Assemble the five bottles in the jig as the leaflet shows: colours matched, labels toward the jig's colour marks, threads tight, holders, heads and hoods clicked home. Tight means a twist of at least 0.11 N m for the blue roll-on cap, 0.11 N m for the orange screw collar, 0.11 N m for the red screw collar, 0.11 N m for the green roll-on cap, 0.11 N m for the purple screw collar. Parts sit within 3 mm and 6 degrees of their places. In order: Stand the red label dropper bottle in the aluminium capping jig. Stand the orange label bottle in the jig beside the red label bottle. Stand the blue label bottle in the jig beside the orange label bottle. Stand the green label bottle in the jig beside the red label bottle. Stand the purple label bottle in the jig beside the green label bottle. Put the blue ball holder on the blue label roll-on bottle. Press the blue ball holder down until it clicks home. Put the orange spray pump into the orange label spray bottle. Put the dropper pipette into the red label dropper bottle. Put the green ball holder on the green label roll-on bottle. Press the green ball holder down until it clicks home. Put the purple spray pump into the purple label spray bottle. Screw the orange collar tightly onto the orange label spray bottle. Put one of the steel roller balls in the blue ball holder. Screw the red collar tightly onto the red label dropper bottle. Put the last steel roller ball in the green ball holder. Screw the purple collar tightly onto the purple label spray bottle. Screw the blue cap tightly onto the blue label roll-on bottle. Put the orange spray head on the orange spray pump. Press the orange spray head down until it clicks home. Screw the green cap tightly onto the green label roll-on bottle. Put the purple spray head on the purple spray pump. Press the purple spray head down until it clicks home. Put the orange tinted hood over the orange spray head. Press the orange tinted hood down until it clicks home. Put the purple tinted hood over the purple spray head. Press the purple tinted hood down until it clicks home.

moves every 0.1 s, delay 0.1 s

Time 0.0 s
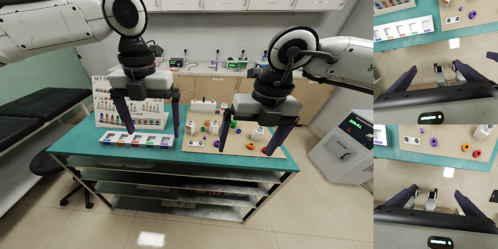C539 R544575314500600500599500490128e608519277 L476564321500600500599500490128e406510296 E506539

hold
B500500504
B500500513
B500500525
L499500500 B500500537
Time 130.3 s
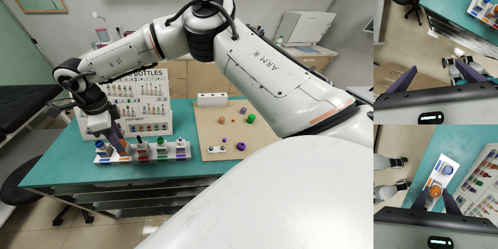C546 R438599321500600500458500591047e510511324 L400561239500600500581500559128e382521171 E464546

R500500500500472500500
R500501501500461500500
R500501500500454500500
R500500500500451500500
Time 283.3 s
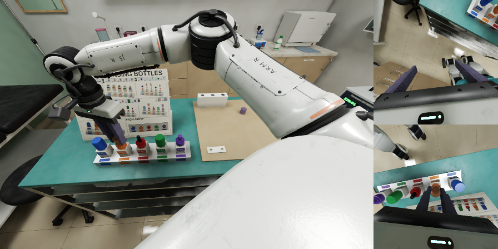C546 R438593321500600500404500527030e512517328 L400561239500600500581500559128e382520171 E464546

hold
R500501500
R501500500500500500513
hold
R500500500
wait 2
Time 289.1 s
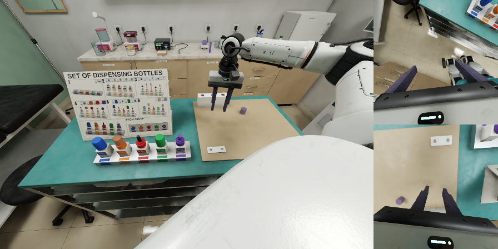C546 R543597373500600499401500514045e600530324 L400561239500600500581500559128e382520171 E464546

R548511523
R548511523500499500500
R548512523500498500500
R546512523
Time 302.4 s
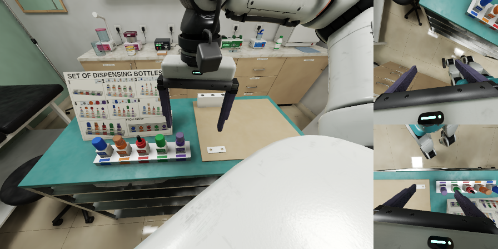C546 R506564312500600500400500509128e578506330 L400561239500600500581500559128e382520171 E464546

done
